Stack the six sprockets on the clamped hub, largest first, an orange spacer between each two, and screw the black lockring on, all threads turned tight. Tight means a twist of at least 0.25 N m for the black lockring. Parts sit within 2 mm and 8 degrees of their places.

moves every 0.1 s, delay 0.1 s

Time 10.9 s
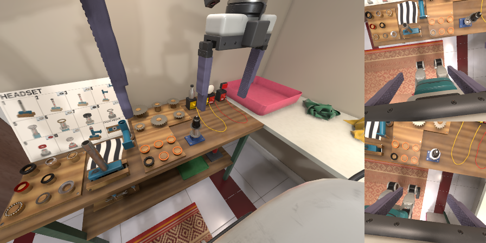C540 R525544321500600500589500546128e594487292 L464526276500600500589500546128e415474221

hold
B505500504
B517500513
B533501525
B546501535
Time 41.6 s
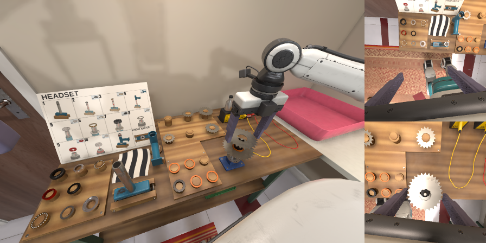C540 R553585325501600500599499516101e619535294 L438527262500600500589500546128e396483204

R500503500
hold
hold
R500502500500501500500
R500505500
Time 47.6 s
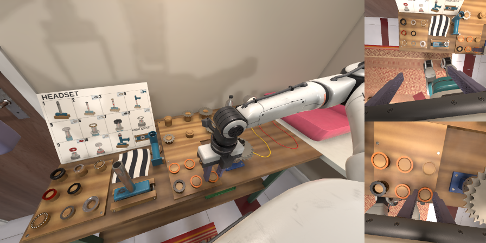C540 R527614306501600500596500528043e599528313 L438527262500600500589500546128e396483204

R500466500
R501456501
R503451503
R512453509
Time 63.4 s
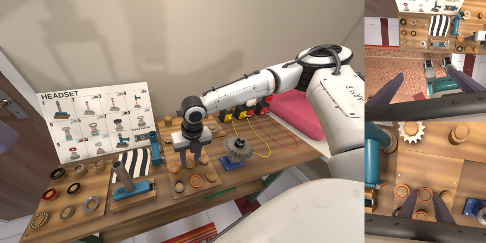C540 R506616319501600500596499529043e577524324 L438526262500600500589500546128e396482204

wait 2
R500494500
R500486500
R500475500
R500465500e506483494
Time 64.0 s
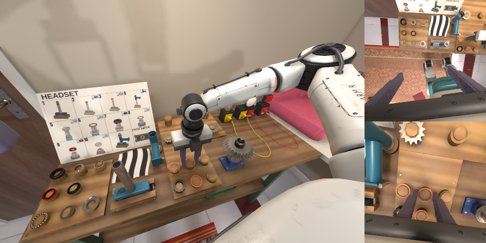C540 R506612319501600500596499529043e578521323 L438526262500600500589500546128e396483204

R502455500e508480491
R506450500e512481489
R518453502
R531460504
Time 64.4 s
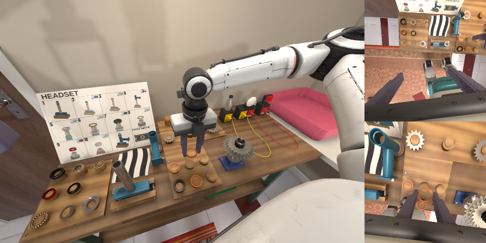C540 R508592319500600501596500529043e585514318 L438526262500600500589500546128e396482204

R543473505
R550484507
R553490507
R553492507
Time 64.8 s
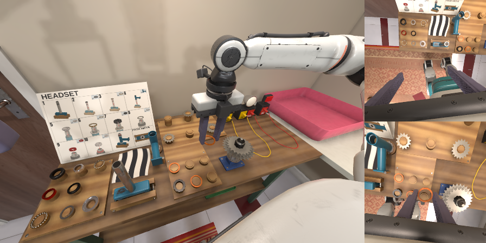C540 R530581322499600500596500529043e604521308 L438526262500600500589500546128e396483204

R552493506
R549495506
R537505505
R523515504
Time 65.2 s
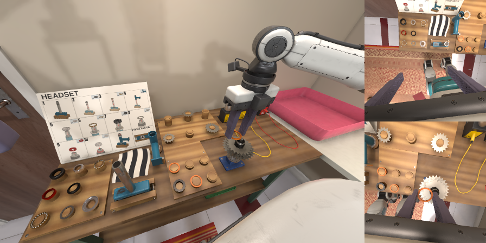C540 R550579324499600500596501529043e617532297 L438526262500600500589500546128e396483204

R511519502
R503516501
R500509500
R500503500
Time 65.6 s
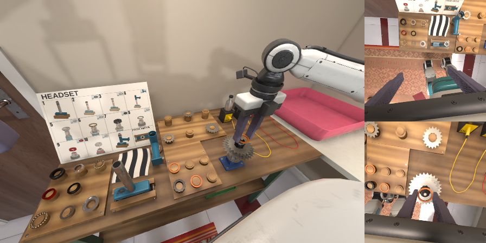C540 R553586325501600500596499529043e619535294 L438526262500600500589500546128e396482204

hold
hold
R500502500
R499504501
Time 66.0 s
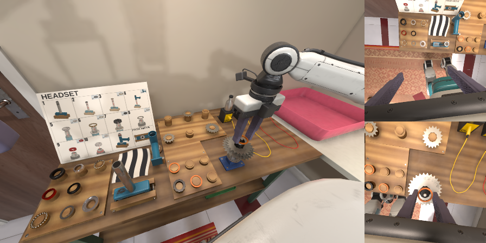C540 R553586325501600500596499529043e619536294 L438526262500600500589500546128e396482204

R499507501
R500508500
R500509500
R500510500
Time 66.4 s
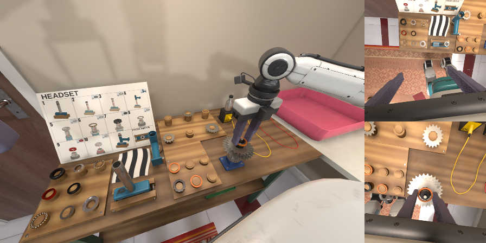C540 R553590325501600500596499529043e619536294 L438526262500600500589500546128e396482204

R500511500
R500510500
R500506500
hold
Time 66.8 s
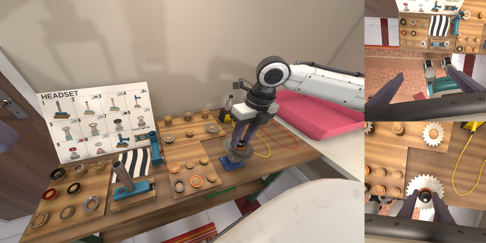C540 R553593325500600500596499529043e619537294 L438526262500600500589500546128e396482204

hold
R501500500500500500510
R501500500500500500509
R500500500
hold
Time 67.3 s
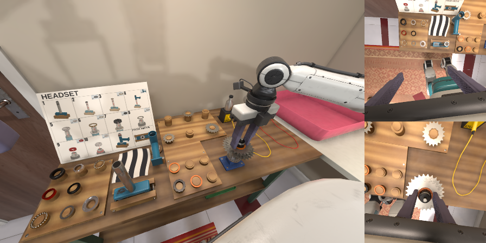C540 R553593325500600500596500529043e620537293 L438526262500600500589500546128e396482204

hold
hold
R500497500
R500491500
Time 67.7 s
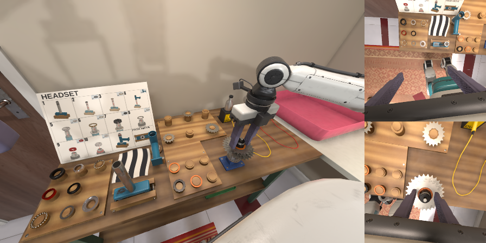C540 R553593325500600500596500529052e619537293 L438526262500600500589500546128e396482204

R500481500
R499469501
R496468512500499500536e491483510
R491478528500498500500e486477516
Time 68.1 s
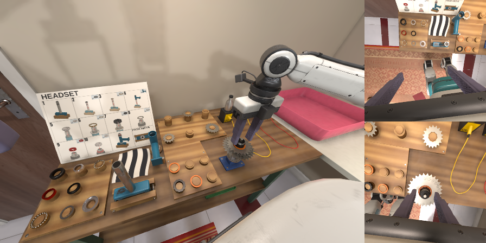C540 R552583326500600500596500529052e617533296 L438526262500600500589500546128e396482204

R488491541500496500500
R487502547500495500500
R486508548500495500500
R486509549501495500500
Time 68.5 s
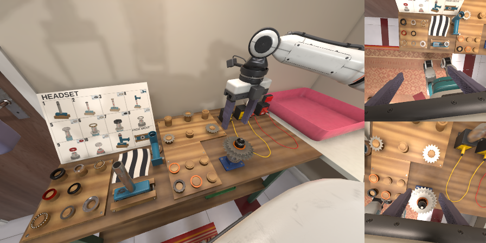C540 R546581346500600499593500536088e608525305 L438527262500600500589500546128e396483204

R486511549501496500500e472489521
R487515547501496500500e470489520
R488523541501496500500e473497518
R491534532501497500500
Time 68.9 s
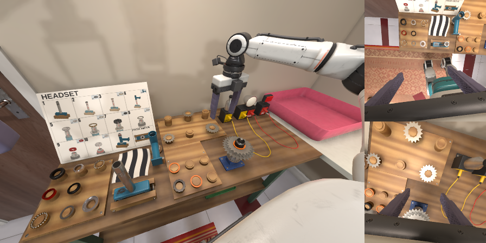C540 R541587366500600499591500541088e595521315 L438527262500600500589500546128e396482204

R495542521501498500500
R498544510
R500537503
R500524500
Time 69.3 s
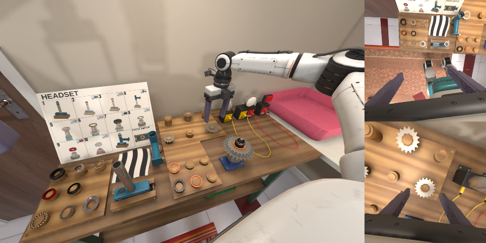C540 R539603371501600499590500543088e590527319 L438527262500600500589500546128e396482204

R500513500
hold
hold
hold
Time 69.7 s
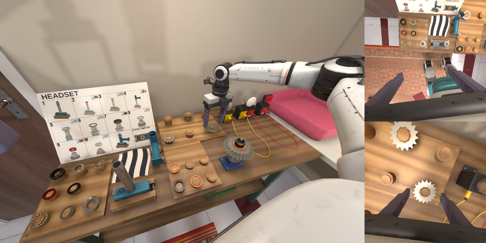C540 R539608372500600500590500543088e591528319 L438527262500600500589500546128e396483204

hold
R500503500
R500507499
R500511499
R500512499e499502501
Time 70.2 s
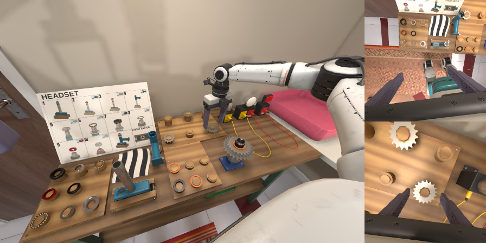C540 R539610371501600500590500543088e591529319 L438527262500600500589500546128e396483204

R500511500e499499500
R500508500e499499500
R500504500e500501500
hold
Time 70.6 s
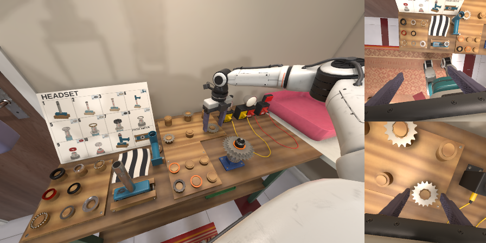C540 R539614371500600500590500543088e590529319 L438526262500600500589500546128e396482204

hold
R500500500500500500481
hold
hold
hold
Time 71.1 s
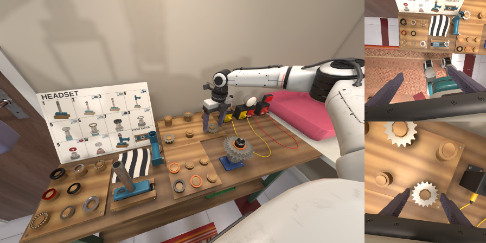C540 R539614371500600500590500543087e590529319 L438527262500600500589500546128e396483204

hold
hold
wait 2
R500494500
R500487500
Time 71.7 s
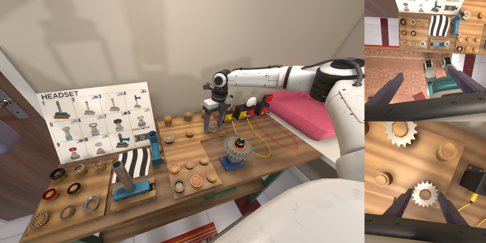C540 R539612371500600500590500543076e590529319 L438527262500600500589500546128e396483204

R500475500
R500464500
R500455497
R502451492e506482492
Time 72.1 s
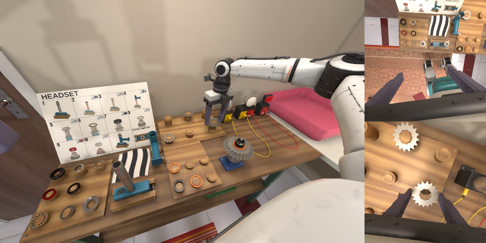C540 R539599371500600500590500543076e592525318 L438527262500600500589500546128e396483204

R506456479
R510465465500499500500
R513477456
R515486451
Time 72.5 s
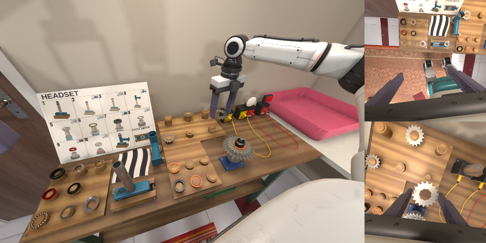C540 R543583357500600501590499544076e602522310 L438527262500600500589500546128e396483204

R515491449
R515493448498499500500
R515494449
R514496454499499499500
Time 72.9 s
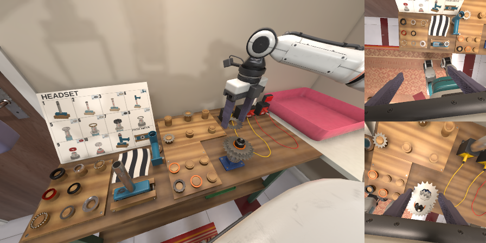C540 R550579335500600501590500545076e614529300 L438526262500600500589500546128e396483204

R510505466
R506515478
R503518489
R501516497
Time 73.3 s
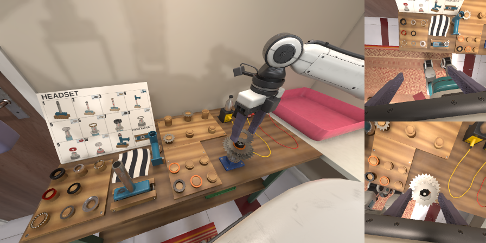C540 R553585325501600500589499545076e618535295 L438526262500600500589500546128e396483204

R500509500
hold
hold
R500502500
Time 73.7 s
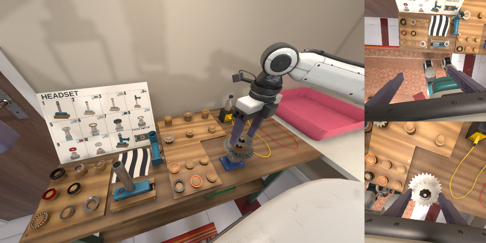C540 R553586325501600500589499545076e619535294 L438526262500600500589500546128e396482204

R500504500
R500506499
R500507500
R500509500
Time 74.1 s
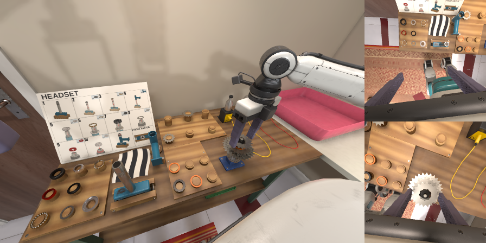C540 R553588325501600500589499545076e619536294 L438526262500600500589500546128e396482204

R500509500
R500509500
R500509500
hold
